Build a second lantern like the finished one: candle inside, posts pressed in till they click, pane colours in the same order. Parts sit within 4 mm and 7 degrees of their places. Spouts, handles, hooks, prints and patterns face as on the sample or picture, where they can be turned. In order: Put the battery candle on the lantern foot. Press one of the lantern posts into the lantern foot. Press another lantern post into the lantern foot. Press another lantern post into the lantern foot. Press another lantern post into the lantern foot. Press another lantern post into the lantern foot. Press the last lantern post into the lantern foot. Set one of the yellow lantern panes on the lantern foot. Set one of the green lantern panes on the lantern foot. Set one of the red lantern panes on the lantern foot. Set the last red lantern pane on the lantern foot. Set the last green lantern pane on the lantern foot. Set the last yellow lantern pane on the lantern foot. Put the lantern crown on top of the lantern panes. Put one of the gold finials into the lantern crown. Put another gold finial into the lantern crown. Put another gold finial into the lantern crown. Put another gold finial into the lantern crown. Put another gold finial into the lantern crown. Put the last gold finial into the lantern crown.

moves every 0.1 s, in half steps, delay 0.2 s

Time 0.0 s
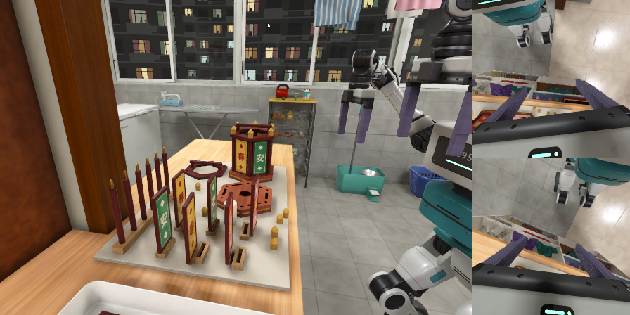C520 R606557461500600500506500400128e655505516 L605537374500600500506500400128e666492337

hold
R500496500 L500496500
R500486500e500486500 L500486500e500486500
R500474500e500472500 L500474500e500472500
R500462500e500462500 L500462500e500462500
R500454500e501458498 L500454500e499460502
R500450500e501456498 L500450500e498458504
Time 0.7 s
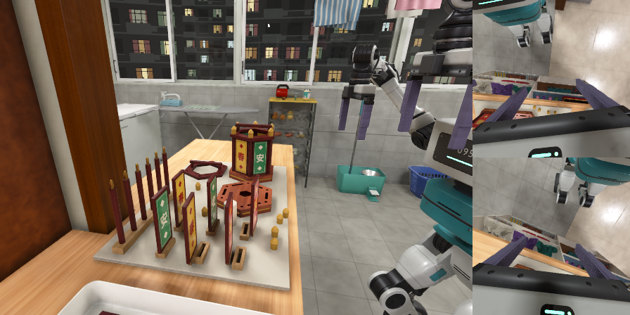C520 R606552461500600500506500400128e655500516 L605532374500600500506500400128e666487337

R500454500e500458500 L500454500e499458502
R500458500e500460500 L500460500e500458500
R500460500e500460500 L500462500e500460500
R500460500e500460500 L500460500e500460500
R500460500e500460500 L500458500e500460500
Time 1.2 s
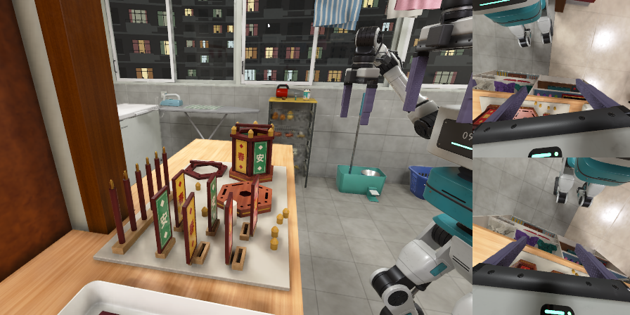C520 R606539461500600500506500400128e655488516 L605519374500600500506500400128e666476338

R500460500e500460500 L500460500e500460500
R500462500e500460500 L500462500e500460500
R500462500e500460500 L500462500e500460500
R500462500e500460500 L500462500e500460500
R500460500e500460500 L500460500e500460500
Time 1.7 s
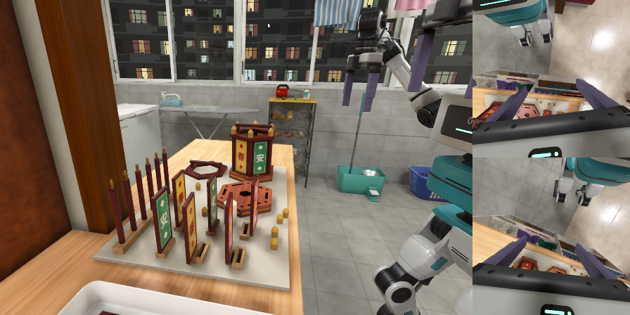C520 R606528461500600500506500400128e655477516 L605508374500600500506500400128e666465338

R500462500e499460502 L500462500e501460498
R500470500e498462504 L500470500e500460496
R500484500e498474504 L500484500e501472494
hold
hold
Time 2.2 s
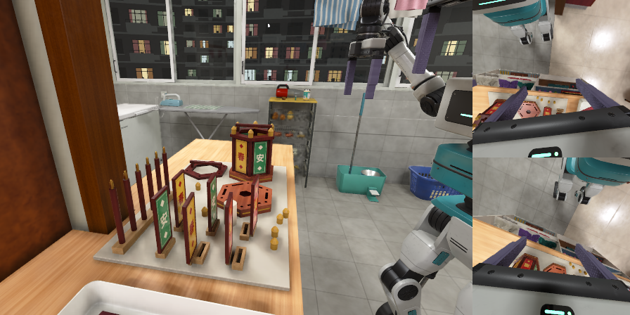C520 R606520461500600500506500400128e655467516 L605500374500600500506500400128e666455337

hold
hold
hold
B502500501
B509500504
B519500508
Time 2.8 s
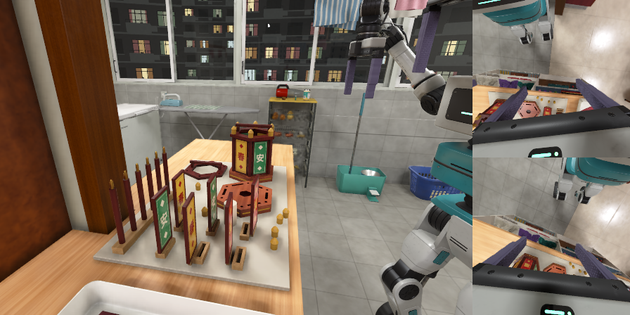C520 R606520461500600500506500400128e655468516 L605500374500600500506500400128e666455337

B531500512
B541501516
B549501519
B556501522
R498500499 B561501525
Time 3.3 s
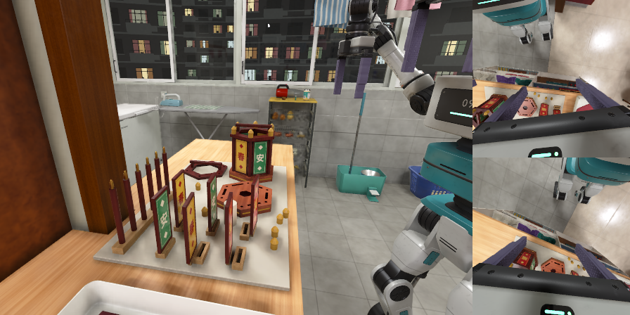C520 R589520456500600500510500401128e632468512 L592500369499600500510500401128e652455333

B565502526
B566502526
B566502526
B564501526
B560501525
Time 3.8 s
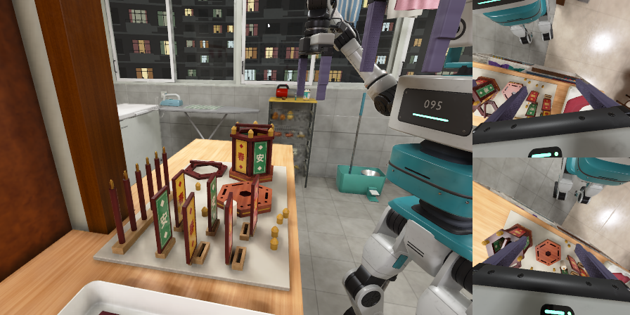C520 R552520441500600500520500402128e588467501 L562500354500600500520500402128e626455324

B554501522
B547501519
B539501516
B529501512
B519500507
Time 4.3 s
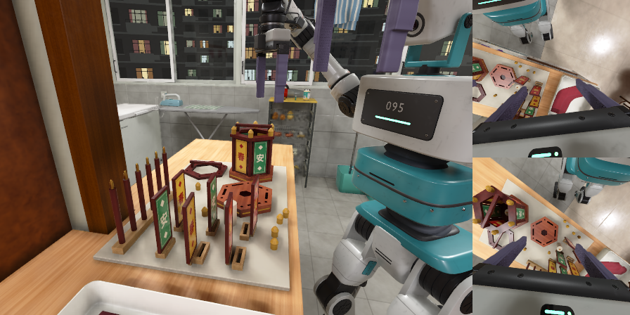C520 R520520424500600500528500404128e554467488 L538500339500600500528500404128e605455316

hold
hold
hold
hold
hold
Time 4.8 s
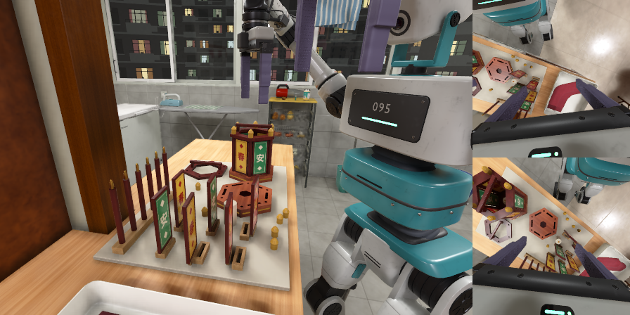C520 R514520421500600500530500404128e548467486 L533500336500600500530500404128e602455314

hold
hold
hold
hold
R496514495500502500460 L503500499
R490532488500504500460 L510500498e505504487
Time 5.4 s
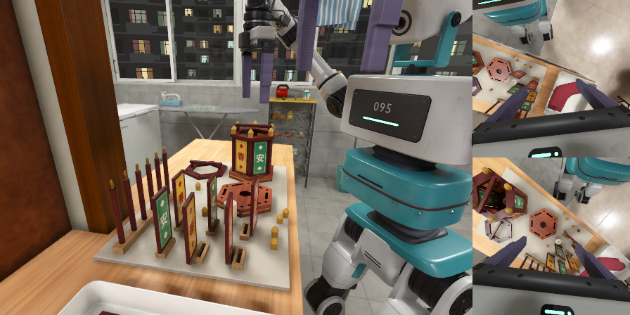C520 R514520421500600500530500404128e548467486 L533500336500600500530500404128e602455314

R483558480500506500460 L518500496e509506478
R477578470500508500500 L524500492e515504474
R472590466500508500460 L530500490e520506470
R471594465499510502476 L534500490e518510464
R472596466499510502500 L538500488e520514461
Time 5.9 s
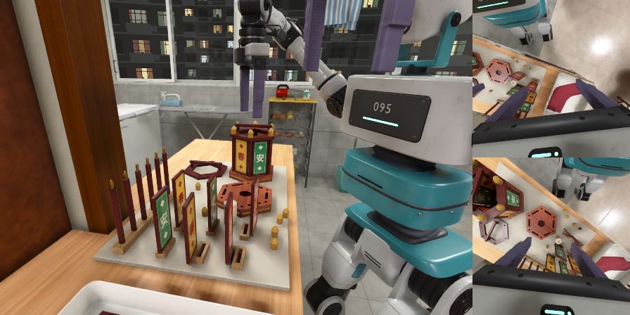C520 R510534416501600500525500403088e542470482 L537500335499600500530500404128e605456308

R472596466500510500500e457532469 L540500487e522514462
R472594466500510500500e453544469 L542500488e525510468
R471594465499510502500 L541500490
R472592468499510502500 L539500489e524512474
R476588472499508502500 L537500490e517516471
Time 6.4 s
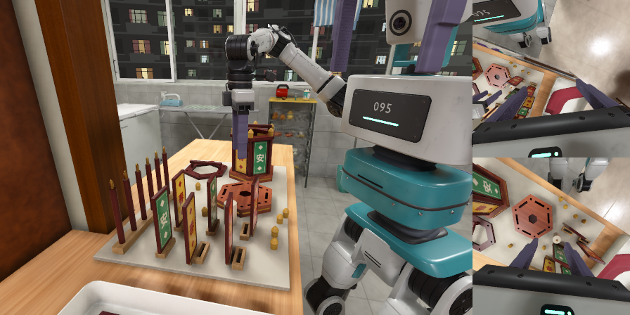C520 R503558407501600501516501401068e533477474 L547500332499600500530500404128e610459300

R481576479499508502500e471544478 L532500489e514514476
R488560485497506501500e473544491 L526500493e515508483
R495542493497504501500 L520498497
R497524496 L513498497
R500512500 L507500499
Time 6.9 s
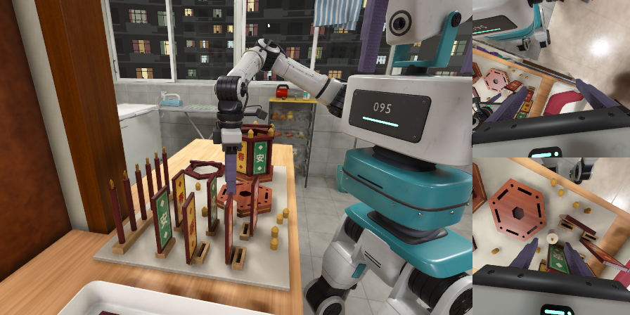C520 R497581400500600500508500400068e523490466 L557500329499600500530500405128e617462293

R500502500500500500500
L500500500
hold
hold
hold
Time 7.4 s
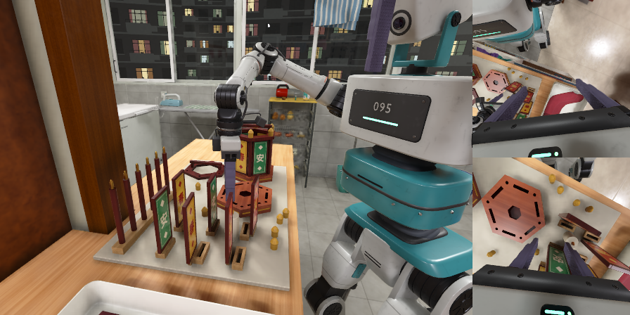C520 R497583400500600500508500400068e523490466 L558500329499600500530500404128e617462293

R500484500500504500500
R500464500499510497500
R500434500498518495500
R500412500498524495500
R497398496498528495500e522460500
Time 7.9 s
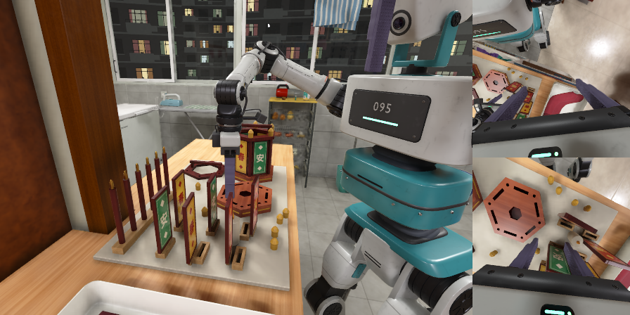C520 R497579400501600500504499400068e524489467 L558500329500600500530500404128e617462293

R494396495499528493500e521462490
R485408490499526493500e514474480
R471430486498524495500
R456468480500520496500
R448506474500520496500
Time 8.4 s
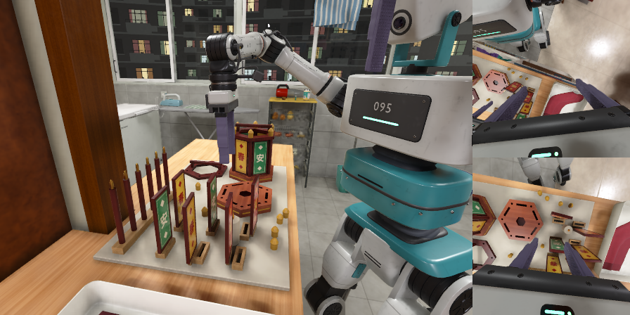C520 R494552398506600497477498403068e528480464 L558500329500600500530500404128e617462293

R458538468499520497500
R481554463499522497500
R520562461497524496500
R549566460497526496500e496504498
R555576467498528495500e497504501
